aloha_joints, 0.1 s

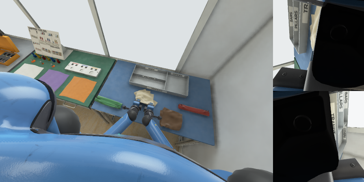R joints -46 -6 86 -51 -49 -20, 474 3 67, 82 0 -58, 58 0 82, 3. L joints -25 -17 96 -38 -34 -41, 474 117 68, 81 0 -58, -58 0 -81, 4. Torso joints 808. Base. Camera 95 20 898, 49 15 -86, 29 -96 0
[-0.436, -0.298, 1.682, -0.667, -0.590, -0.723, 0.04, -0.801, -0.107, 1.505, -0.893, -0.852, -0.347, 0.03, 0.808, 0.000, 0.000, 0.000]

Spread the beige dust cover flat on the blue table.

[-0.456, -0.327, 1.665, -0.747, -0.563, -0.629, 0.00, -0.844, -0.121, 1.486, -0.934, -0.865, -0.277, 0.06, 0.808, 0.000, 0.000, 0.000]
